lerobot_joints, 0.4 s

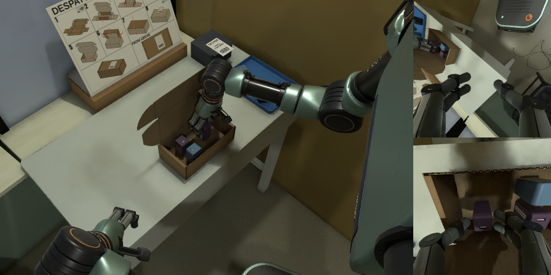R joints 6 13 82 9 -79 -69, 486 -339 61, 16 -6 -98, 37 93 0, 40, tips 0 -29 145, 12 28 147, -12 28 147. L joints 10 0 105 30 -107 -70, 475 124 230, 8 -48 -87, -13 86 -49, 40, tips 0 29 145, 12 -28 146, -12 -28 146. Torso joints 831. Base. Camera 238 318 926, 20 -57 -80, -93 -37 3
{"right_j1.pos": 5.9, "right_j2.pos": 12.7, "right_j3.pos": 82.2, "right_j4.pos": 9.2, "right_j5.pos": -78.8, "right_j6.pos": -69.3, "right_grip.pos": 32, "right_thumb_x.pos": 0.0, "right_thumb_y.pos": -29.2, "right_thumb_z.pos": 145.3, "right_index_x.pos": 11.5, "right_index_y.pos": 27.9, "right_index_z.pos": 146.5, "right_middle_x.pos": -11.5, "right_middle_y.pos": 27.9, "right_middle_z.pos": 146.5, "left_j1.pos": 10.1, "left_j2.pos": 0.0, "left_j3.pos": 104.8, "left_j4.pos": 30.5, "left_j5.pos": -107.1, "left_j6.pos": -70.4, "left_grip.pos": 31, "left_thumb_x.pos": 0.0, "left_thumb_y.pos": 29.0, "left_thumb_z.pos": 145.1, "left_index_x.pos": 11.5, "left_index_y.pos": -27.8, "left_index_z.pos": 146.4, "left_middle_x.pos": -11.5, "left_middle_y.pos": -27.6, "left_middle_z.pos": 146.2, "t1.pos": 830.7, "forward.pos": 0.0, "left.pos": 0.0, "turn_left.pos": 0.0}

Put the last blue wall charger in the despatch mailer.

{"right_j1.pos": 0.8, "right_j2.pos": 21.8, "right_j3.pos": 95.0, "right_j4.pos": 17.5, "right_j5.pos": -86.3, "right_j6.pos": -63.4, "right_grip.pos": 43, "right_thumb_x.pos": 0.0, "right_thumb_y.pos": -36.2, "right_thumb_z.pos": 145.3, "right_index_x.pos": 11.5, "right_index_y.pos": 34.9, "right_index_z.pos": 146.5, "right_middle_x.pos": -11.5, "right_middle_y.pos": 34.9, "right_middle_z.pos": 146.5, "left_j1.pos": 10.0, "left_j2.pos": -0.1, "left_j3.pos": 104.8, "left_j4.pos": 30.4, "left_j5.pos": -107.2, "left_j6.pos": -70.4, "left_grip.pos": 31, "left_thumb_x.pos": 0.0, "left_thumb_y.pos": 29.1, "left_thumb_z.pos": 145.1, "left_index_x.pos": 11.5, "left_index_y.pos": -27.1, "left_index_z.pos": 146.3, "left_middle_x.pos": -11.5, "left_middle_y.pos": -26.9, "left_middle_z.pos": 146.2, "t1.pos": 830.7, "forward.pos": 0.1, "left.pos": 0.0, "turn_left.pos": 0.0}
